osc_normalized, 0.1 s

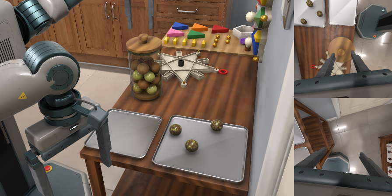R 605 -220 166, 0 0 -100, -27 -96 0, 128. L 465 337 280, 0 0 -100, -95 -32 0, 60. Base. Camera 925 -511 636, -39 73 -56, 90 44 -5

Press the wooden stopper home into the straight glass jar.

[-0.001, -0.002, 0.000, 0.000, 0.000, 0.000, -1.00, -0.112, -0.026, 0.051, 0.000, 0.000, 0.000, 0.07, 0.000, 0.000, 0.000]
